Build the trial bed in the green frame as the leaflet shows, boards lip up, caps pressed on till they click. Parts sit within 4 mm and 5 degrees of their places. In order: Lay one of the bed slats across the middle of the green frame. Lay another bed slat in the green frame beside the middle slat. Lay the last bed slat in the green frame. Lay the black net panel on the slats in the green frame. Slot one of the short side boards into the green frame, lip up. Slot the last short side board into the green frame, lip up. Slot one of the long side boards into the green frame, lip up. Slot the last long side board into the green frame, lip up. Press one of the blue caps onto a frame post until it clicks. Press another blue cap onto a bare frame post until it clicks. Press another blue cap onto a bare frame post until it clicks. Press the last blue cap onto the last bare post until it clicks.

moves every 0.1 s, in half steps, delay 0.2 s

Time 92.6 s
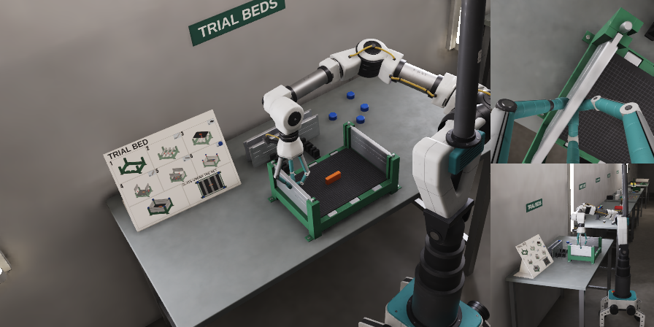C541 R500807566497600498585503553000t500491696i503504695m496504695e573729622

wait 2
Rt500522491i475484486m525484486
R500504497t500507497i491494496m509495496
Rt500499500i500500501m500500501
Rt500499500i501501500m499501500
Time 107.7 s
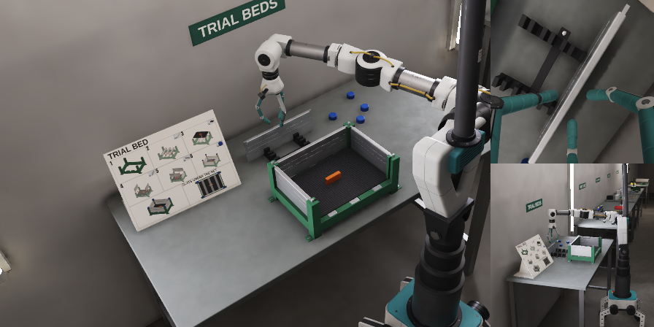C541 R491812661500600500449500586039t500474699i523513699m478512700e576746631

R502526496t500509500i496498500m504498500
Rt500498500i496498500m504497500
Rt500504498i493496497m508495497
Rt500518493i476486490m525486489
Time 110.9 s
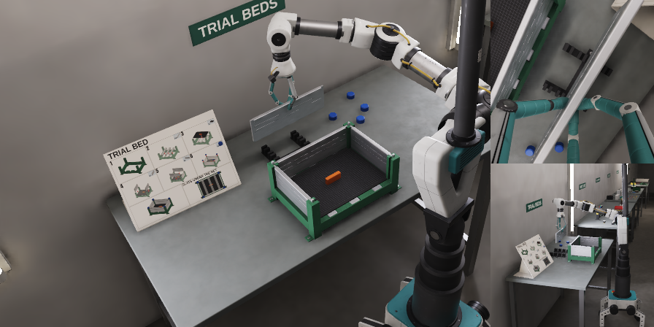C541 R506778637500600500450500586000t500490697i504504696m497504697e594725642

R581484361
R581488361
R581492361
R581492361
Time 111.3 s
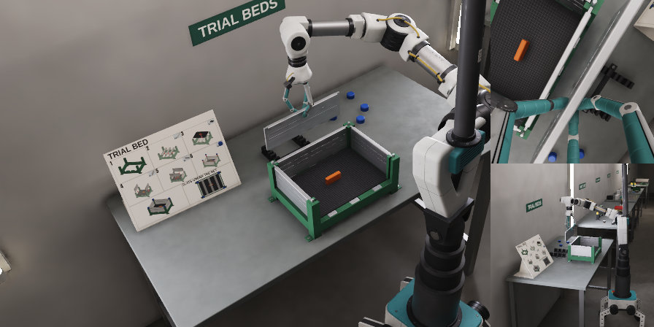C541 R518775616500600499450501586000t500490697i504504696m497504697e601721645

R581494361497500497500e503484494
R581496361e498480489
R581498361e494478484
R581500361e487478480
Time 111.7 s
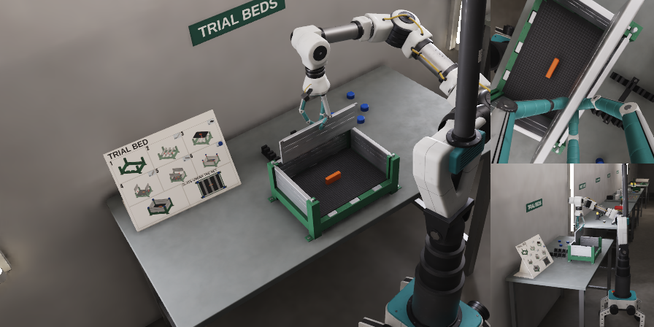C541 R530774595501600499450501586000t500490697i504504696m497504697e602718644

R583504363e481480477
R575514373e477484475
R565526391e477490478
R548528420
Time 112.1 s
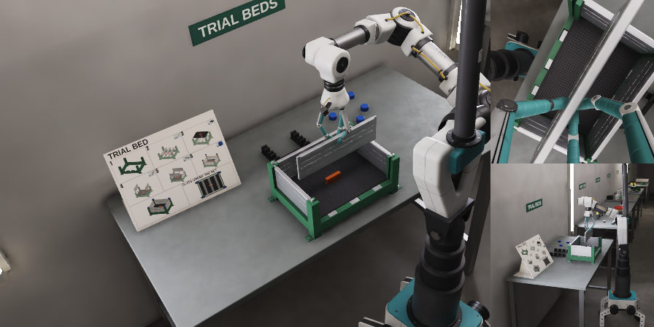C541 R542775574501600498450502586000t500490697i504504696m497504697e599715640

R529520452
hold
hold
R503498494499500499500
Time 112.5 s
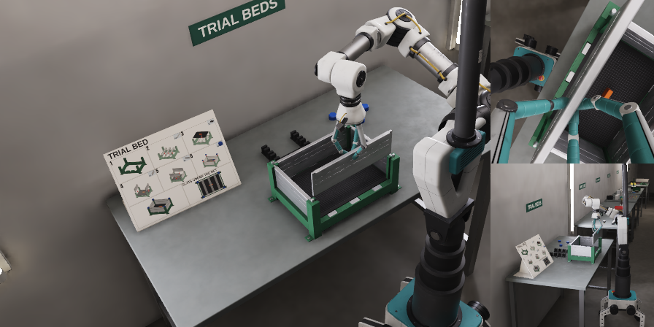C541 R550779563501600498450502586000t500490697i504504696m497504697e596714638

hold
hold
R497500497499500499500
R494504497
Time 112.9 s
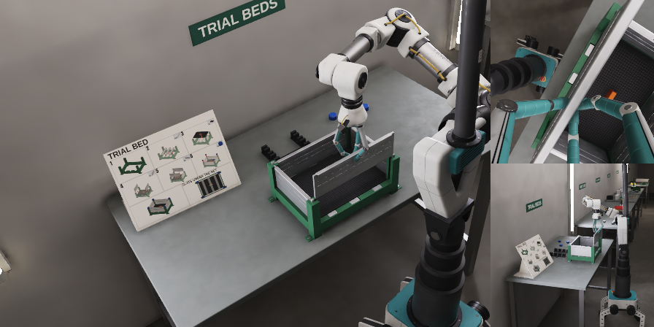C541 R550779562502600498450503586000t500490697i504504696m497504697e596714638

R494508497
R497510497
R499512499
R500516497
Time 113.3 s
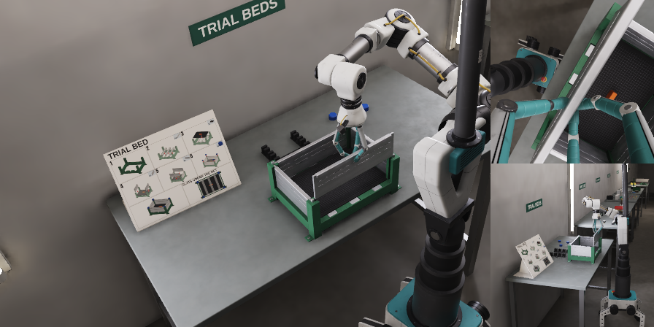C541 R550780562503600497450504586000t500490697i504504696m497504697e596715638

R500520497
R500522497
R500516497
hold
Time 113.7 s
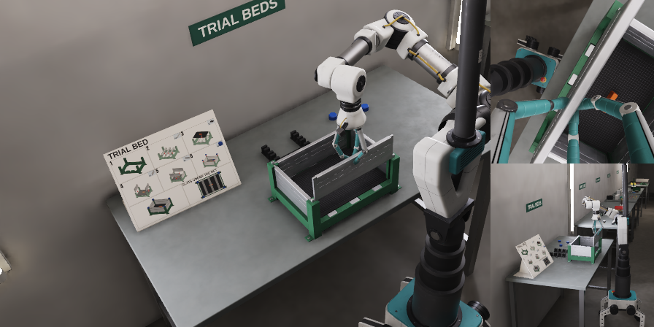C541 R549783562502600497450504586000t500490697i504504696m497504697e595717639

R499502496
hold
hold
hold
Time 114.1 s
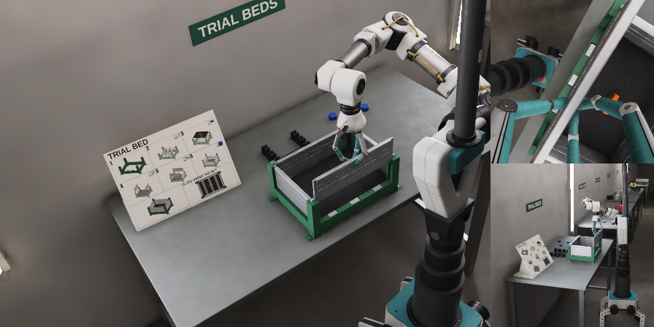C541 R549785562503600497450504586000t500490697i504504696m497504697e595717639

hold
hold
R500498497
R499500496
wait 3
R499508496
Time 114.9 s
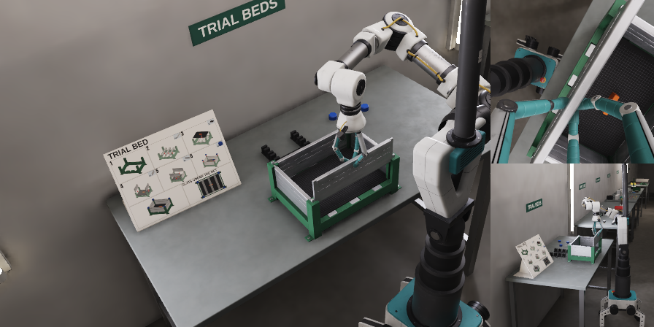C541 R549785562502600497450504586000t500490697i504504696m497504697e595717639

R499520496499500499500
R499538496
R497552497
R496568496
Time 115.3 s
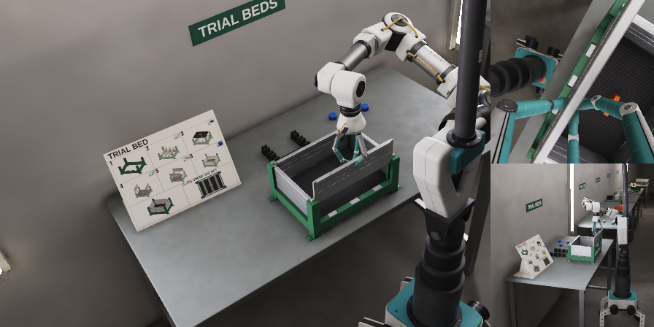C541 R549788562503600497450504586000t500490697i503504696m497504697e594719639

R496580493
R496582493e488536505
R499576496
R499562496
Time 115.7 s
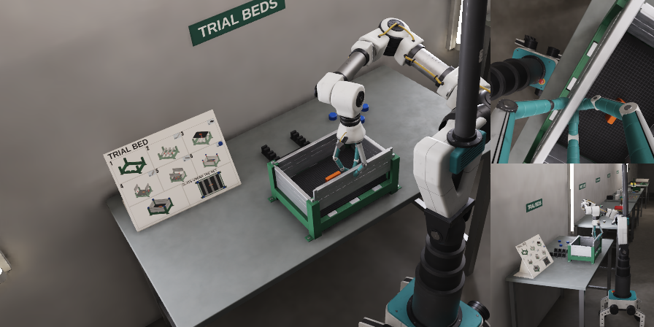C541 R549799562503600497450505586000t500490697i503504696m497504697e592725640

R499546496
R497530494
hold
hold
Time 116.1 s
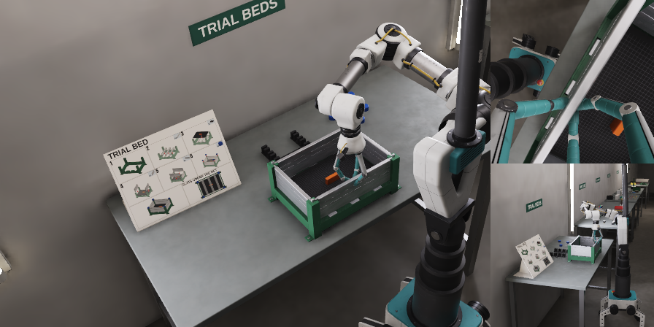C541 R549807562503600496450505586000t500491697i503504696m497504697e591728641

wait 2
Rt500515494i482489491m519488490
R497506497t500499500i500500501m500500501
Ri501500500m499500500
Rt500499500i501501500m499501500
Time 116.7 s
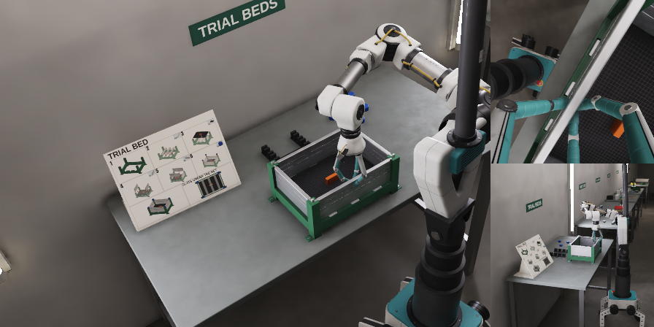C541 R549807562503600496450505586001t500490697i504504696m496504697e591728641

Rt500499500i501500499m499500499
Rt500498500i502501500m499501500
Rt500489501i510505501m489506501
R500494497t500482502i517508502m482509502
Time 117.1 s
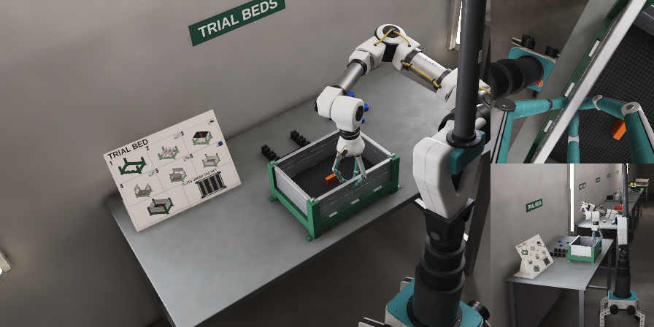C541 R549808562503600496450505586006t500488697i506506697m494506697e591729641

R500470497t500479502i520510502m479510501
R501442499501500501500t500480501i519510501m481509500
R507418513508506509500t500485501i516508501m485508501
R513410532515512516500t500493500m491505500
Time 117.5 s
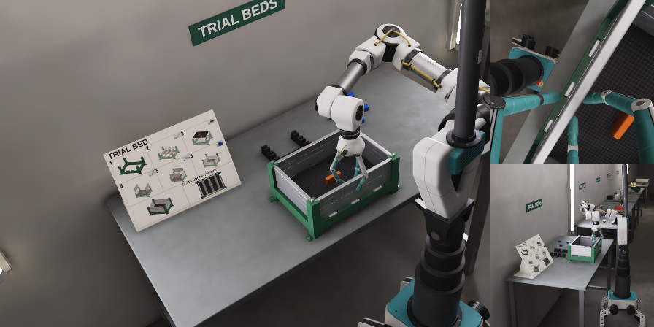C541 R549806562503600496450505586049t500467699i525515699m474515699e591727641

R524422567519518523500
R533440600520524528500m499501500
R536460627517526528500i501501500e635466563
R539476642516528526500
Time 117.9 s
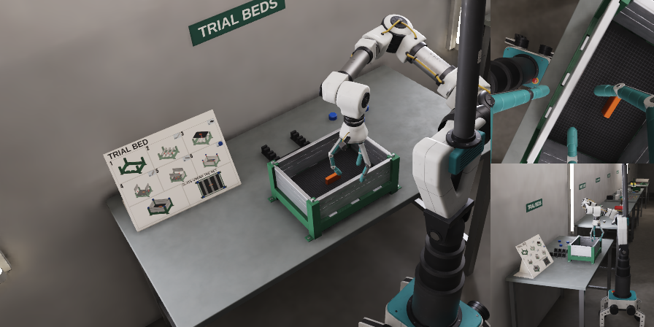C541 R551794568495600503455495589073t500456699i537521700m463522699e601718643

R538488647513526523500
R538496647512526522500
R538500647509524522500
R538502647508524520500e664542547
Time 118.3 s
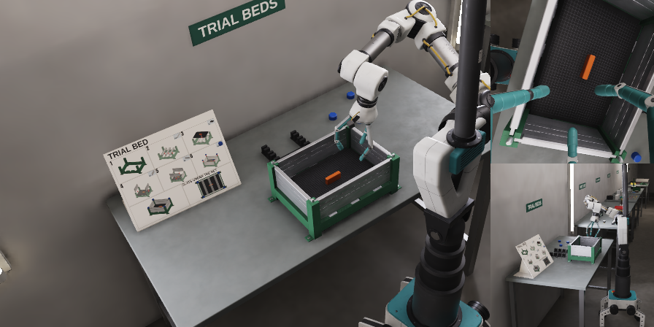C541 R556790590482598513470482594074t500456699i538522699m463522700e624717654

R538504647506524519500e661548536
R537504649505524517500e659552524
R537504649502524514500e655558517
R537504651501524513500e648560507
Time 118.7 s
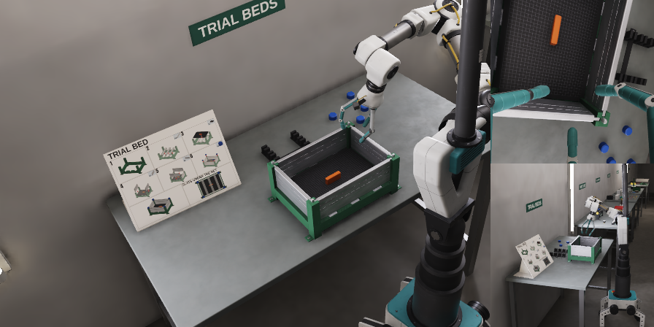C541 R561790614474595519484476596074t500456699i538522699m463522700e648723660

R537502651500524511500e637558498
R537504651498524510500e623558492
R534502651497524508500e608550487
R534502651494524505500
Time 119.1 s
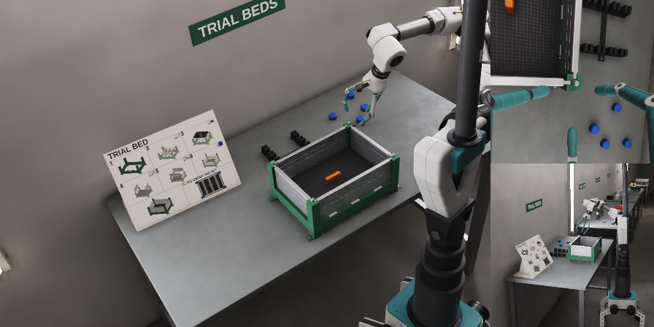C541 R567791637470593522498476597074t500456699i538522699m463522700e669732660

R535502653493522504500
R535504653490522501500
R535508653489524500500
R533516650489526497500
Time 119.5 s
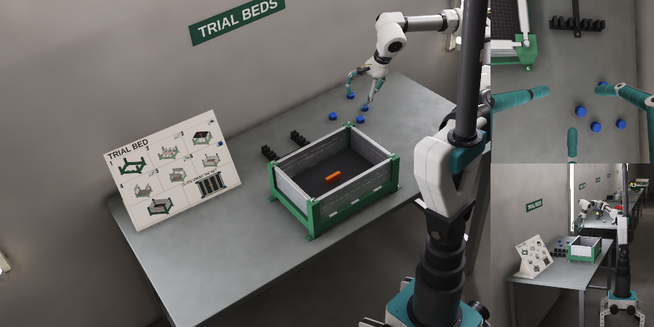C541 R572792661469593522510480597074t500456699i538522699m463522700e681738658

R530532647485528492500
R527548641482528489500e481516506
R525574630479528484500e463512516
R521594614478530479500e448520518
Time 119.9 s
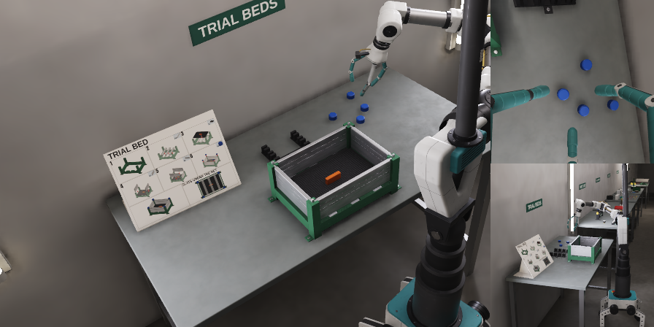C541 R578795684474595519523487596074t500456699i538522699m463522700e682742659

R515616590477528475500e427528524
R509628568475528474500e418534524
R503626544478524474500
R501612524481518477500
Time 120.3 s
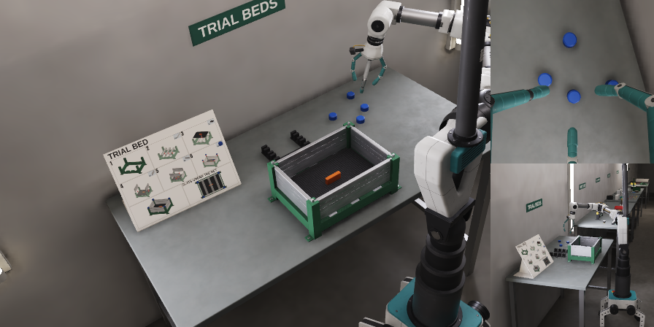C541 R582810701487599509536496593074t500456699i538522699m463522700e672745662

R500576508488512484500
hold
hold
hold
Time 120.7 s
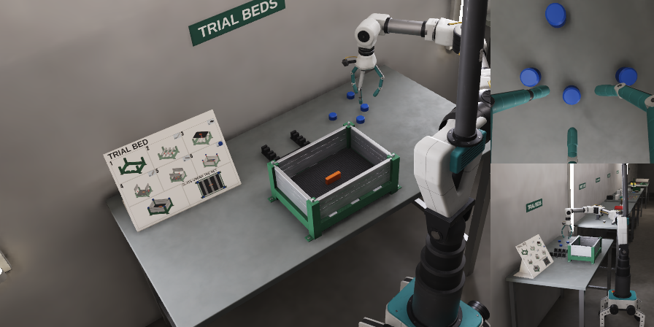C541 R583827705499600499545501589074t500456699i538522699m463522700e663749664

hold
R499498499
hold
R500500497t500503500i498499500m502498500
R502518496501500499500t500508500i493496500m507496500
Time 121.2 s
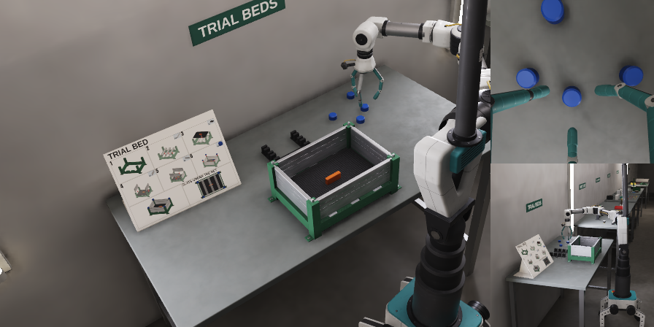C541 R583828705499600499546501589074t500456699i538522699m463522700e662749664

R502536496503500497500t500512500i490494500m510494500
R502552496t500512500i490494500m511494500
R500554497t500512500i489494500m511494500
R502542496t500503500i495497499m505497499
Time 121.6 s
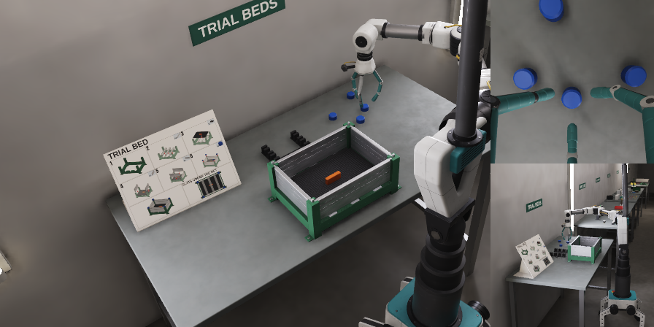C541 R583832705500600500546500589052t500468699i529516700m472516700e662751665

Rt500516495i479488493m520488493
R500508497501500501500t500503500i497499500m503498500
Rt500509498i489494497m511493497
Rt500523492i472483488m528484488
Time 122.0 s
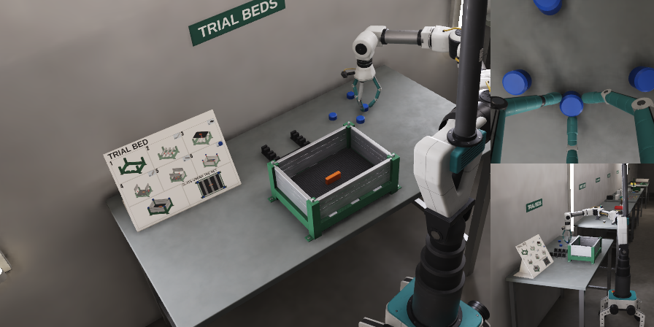C541 R583837705500600500546500589030t500478698i518511698m482510698e662753665

R500500497t500534486i459475478m542476478
Rt500532487i460476479m540477479
Rt500534486i457474476m542475476
R500494497i456473475m543474476
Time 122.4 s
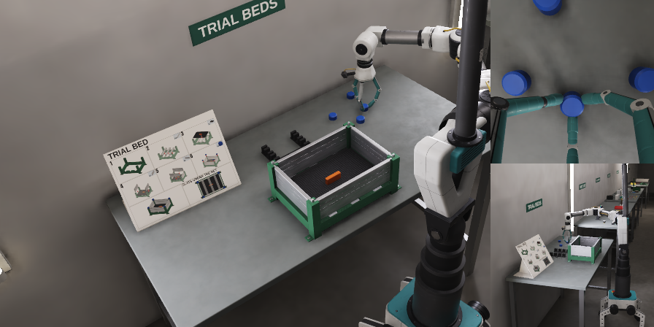C541 R583838705500600501546499589027t500480697i517511698m484510697e662753665

R500470494t500534486
R501444486
R500418459i456472475
R503406429
R502412400e536462491
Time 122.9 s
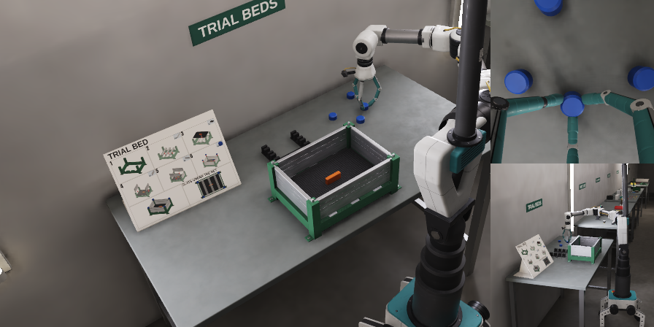C541 R583833704500600500546500589027t500480697i517511698m484510697e664751664

R503422377
R505436364
R504446357
R505450356
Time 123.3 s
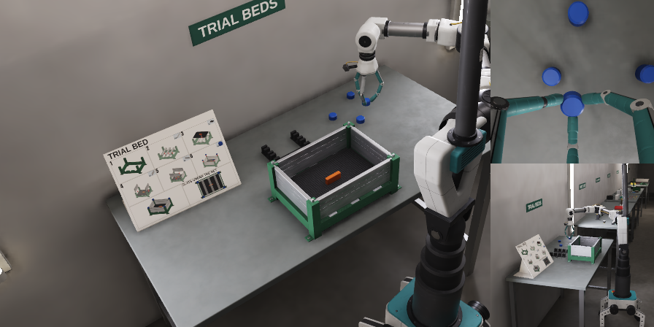C541 R583821690500600501546499589027t500480697i517511698m484510697e669745663

R504452354
R504452354
R505454353
R505454353
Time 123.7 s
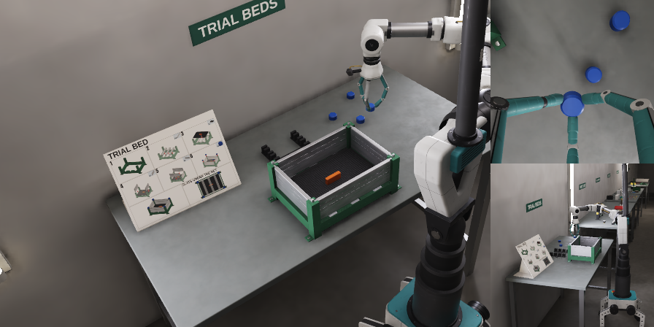C541 R584813669500600501546499589027t500480697i517511698m484510697e672743662

R505454353e489470497
R505454353
R505454353
R505454353
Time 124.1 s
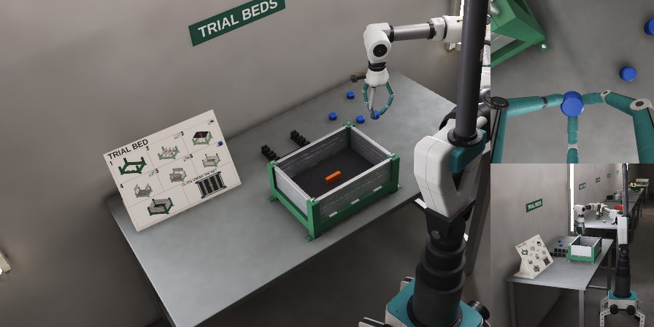C541 R584806647500600501546499589027t500480697i517511698m484510697e670739662

R504454354
R504454354
R504454354e435450495
R505454353e427442489
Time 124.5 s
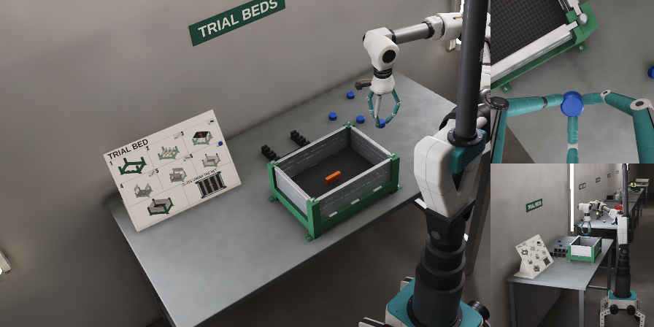C541 R584800625500600501546499589027t500480697i517511698m484510697e662733662

R505456353e419436483
R505462353e409438478
R505470356e403438472
R505490376e413452474
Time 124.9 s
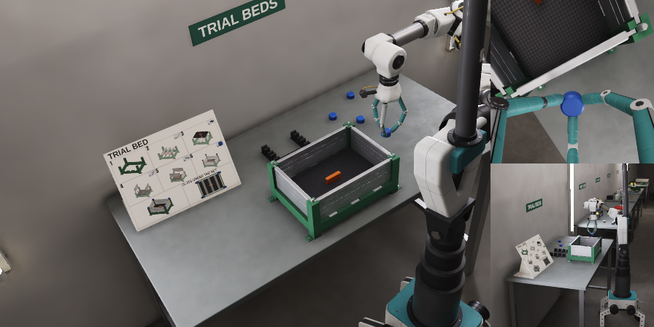C541 R585793603500600501546499589027t500480697i517511698m484510697e648723660

R505510403i456471474m544475475
R504516439
R503512468
hold
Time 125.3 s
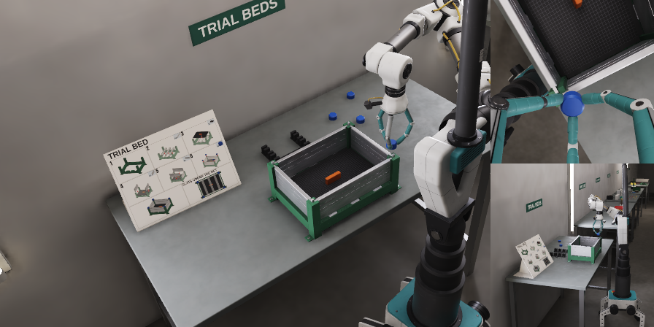C541 R585792585500600501546499589027t500480697i518510698m485511697e635715656

Ri454473474m541473476
hold
hold
R503504497501500504500
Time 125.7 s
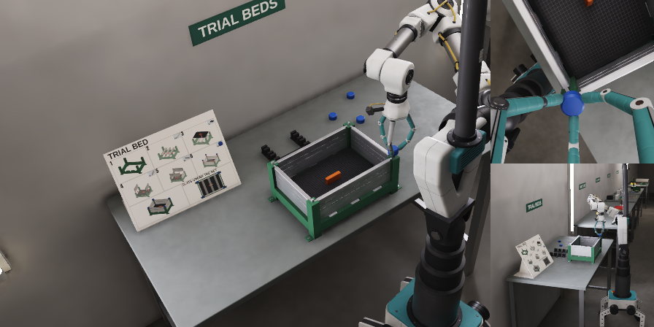C541 R585793582500600501546499589027t500480697i518510698m485511697e634715655

R506508497501500507500
R506512497501500507500
R503514497
R502518496
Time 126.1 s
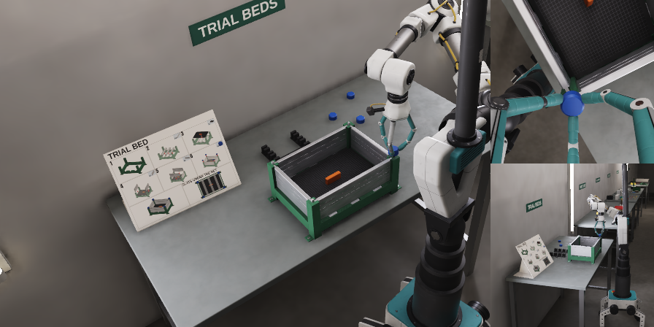C541 R586794582498600501546500589026t500480697i518510698m485510697e635716656

R500522497
R500526497
R500532497
R502534496
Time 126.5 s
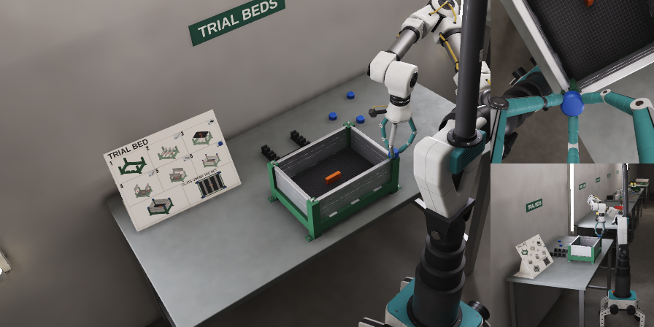C541 R586797582497600501546501589026t500480697i518510698m485510697e634717656

R500540497t500533487i454473474
R500538497500500500500t500535485i455475476m541474477
R500534497
R500514497
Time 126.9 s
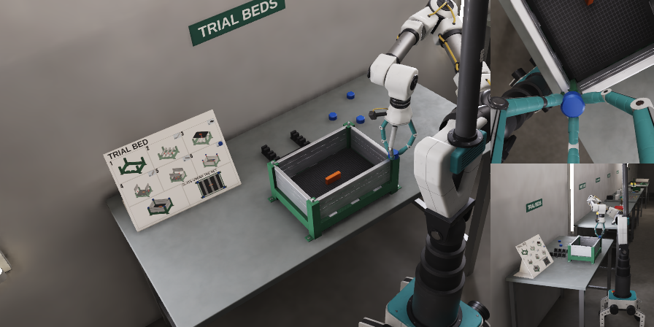C541 R586799582496600501546501589026t500480697i518510697m486510696e634719657

R501504499e510502502
R500496500e513496499
R501490499
hold
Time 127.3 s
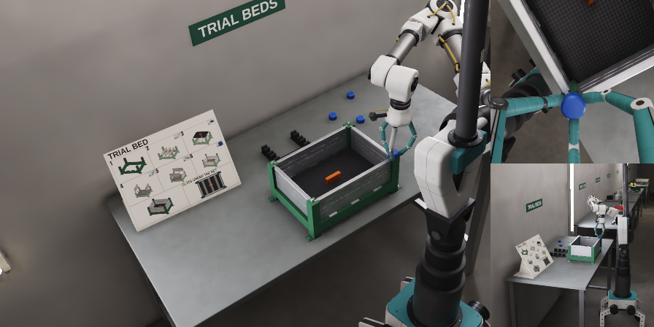C541 R586799582496600501546501589026t500481696i519510697m486511696e634718657

R500492497
hold
hold
R500492497t500526491i465480484m532480485
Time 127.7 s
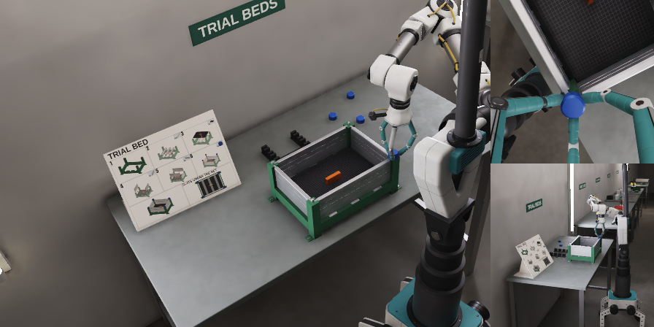C541 R586798582497600501546501589026t500480696i518510698m486510696e634717656

R500490497t500509497i488493496m511493496
Rt500499500i501500500m499500500
Ri501501500m499501500
Rt500499500i501501500m499501500
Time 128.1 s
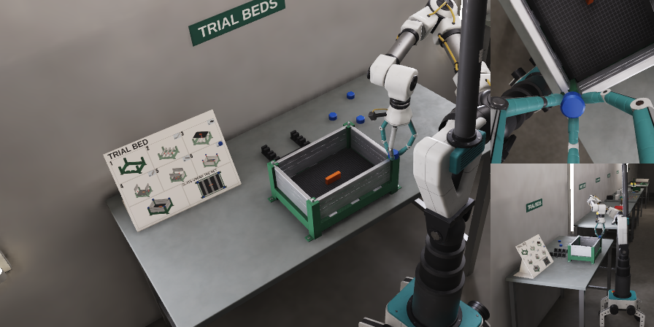C541 R586798582497600501546501589028t500479697i519510698m485511697e634717656

R500490497t500499500i501501500m499501500
R500468497t500494500i505503500m494503500
R500442503501500501500t500485501i511507500m486507501
R498428518504504504500t500481502i515509501m482509502
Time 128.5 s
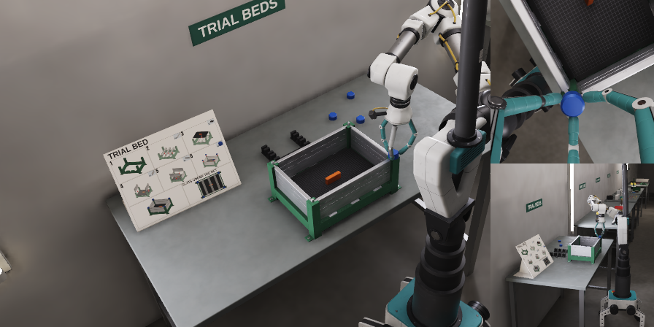C541 R586797582496600501546501589033t500476697i521512698m483512697e635717656

R497430541507510507500t500487502
R494458573512518513500m492503501
R492488603516526518500i502501500e604520515
R490516624519530523500e617538517
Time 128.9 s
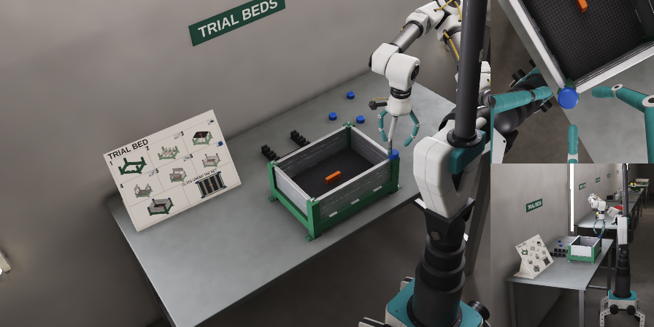C541 R586787586494600503548500588071t500457699i536521699m465521699e643714656

R489530635519534526500e623550514
R489538638519534529500t500499500e621560510
R488542640519534529500
R488542640516532526500
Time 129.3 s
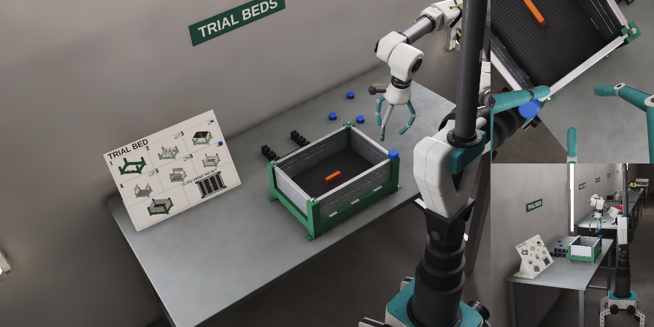C541 R583789606484598513561500579073t500457699i537521699m463521699e660720658

R486542641510532523500
R485542645502532514500
R483540647493532507500e568560494
R482540651485532498500e543546496
